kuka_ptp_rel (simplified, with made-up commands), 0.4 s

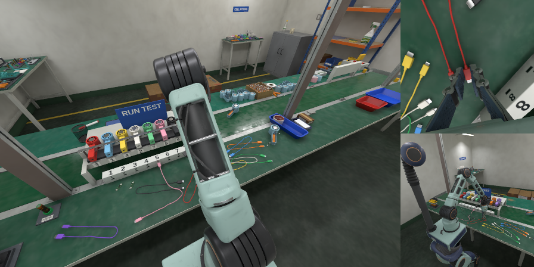R joints -3 42 -20 113 28 29 7, 466 -99 26, 0 0 -100, 68 74 0, 15. Torso joints 324. Base. Camera -4 99 717, 67 -32 -67, -43 -90 0

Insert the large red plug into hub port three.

PTP_REL {A1 -6.67, A2 -6.95, A3 -2.60, A4 2.80, A5 -4.72, A6 3.73, A7 2.58}
GRIP(7.1)
